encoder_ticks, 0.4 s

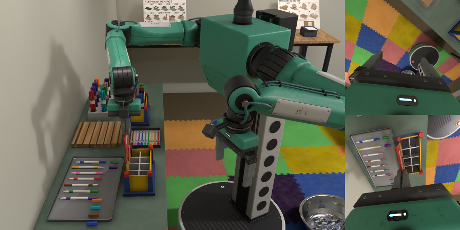R joints 95 8 -98 86 -85 83 10, 575 67 222, 0 -1 -100, -92 40 -1, 3. L joints 131 89 -118 113 96 -102 25, 436 516 320, 0 0 -100, 0 -100 0, 110. Torso joints 654. Base. Camera 880 1067 850, -39 -79 -48, -90 44 0
3133,2141,928,3026,1086,2990,2166,3,3540,3057,708,3338,3142,890,2333,110,654,0,0,2048

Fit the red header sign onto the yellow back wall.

3130,2141,926,3025,1083,2988,2166,19,3540,3057,708,3338,3142,890,2333,110,654,0,0,2048
